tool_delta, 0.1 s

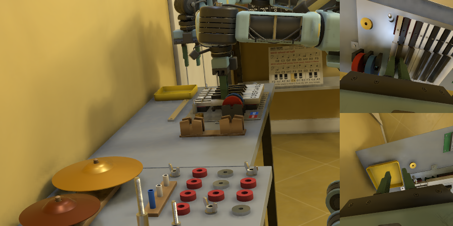R 40 363 2017, -1 100 0, 97 1 -24, 32. L 124 419 1716, -1 100 0, 24 0 97, 10. Base. Camera 468, -3 26 97, 99 11 0

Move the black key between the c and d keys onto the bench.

R500500500500500500500 L500500489500500500490 B500500500
